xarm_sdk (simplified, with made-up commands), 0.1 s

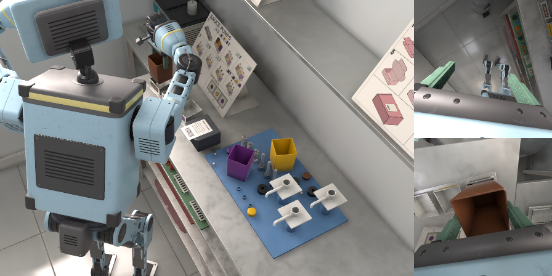R 631 -71 169, 0 -1 -100, 67 75 -1, 84. L 357 244 408, 0 0 -100, 0 -100 0, 110. Base. Camera -948 -633 1578, 64 14 -76, 22 -97 1
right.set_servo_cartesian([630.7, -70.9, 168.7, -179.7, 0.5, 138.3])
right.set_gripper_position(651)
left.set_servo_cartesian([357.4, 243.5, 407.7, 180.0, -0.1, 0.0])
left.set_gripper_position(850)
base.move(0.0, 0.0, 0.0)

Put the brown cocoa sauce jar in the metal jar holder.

right.set_servo_cartesian([630.6, -72.4, 151.7, -180.2, 0.5, 138.3])
right.set_gripper_position(576)
left.set_servo_cartesian([357.4, 243.4, 407.9, 180.0, -0.1, 0.0])
base.move(0.0, -0.1, 0.0)
